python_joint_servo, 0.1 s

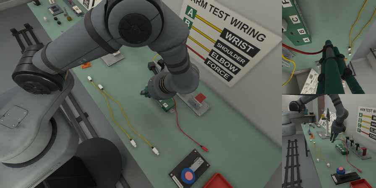R joints -27 68 50 102 9 60 -18, 476 -37 112, -4 48 -88, -86 -47 -21, 15. Torso joints 808. Base. Camera 231 -270 706, 33 36 -87, 75 -67 1
arm.servo_j([-0.475, 1.186, 0.877, 1.784, 0.154, 1.055, -0.322])
arm.gripper.move(0.015)
torso.move(0.808)
base.move(0.000, 0.000, 0.000)

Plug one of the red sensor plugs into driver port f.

arm.servo_j([-0.538, 1.287, 0.802, 1.848, 0.197, 0.913, -0.519])
arm.gripper.move(0.000)
